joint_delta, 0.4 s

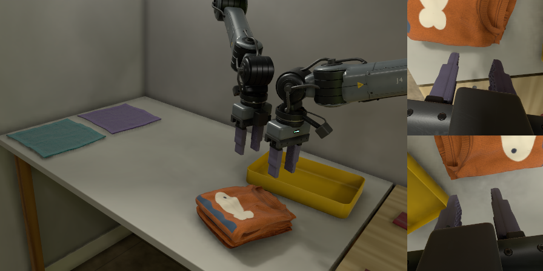R joints -14 29 -60 108 -7 -76 -17, 125 -80 183, 0 0 -100, 100 -3 0, 42. L joints -12 25 -62 106 -2 -78 -24, 130 52 184, 0 0 -100, -100 3 0, 43. Torso joints 771. Base. Camera 757 597 612, -53 -74 -40, -83 56 6

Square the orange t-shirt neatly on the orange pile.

R506499481475510521505500 L501499489475505521505497
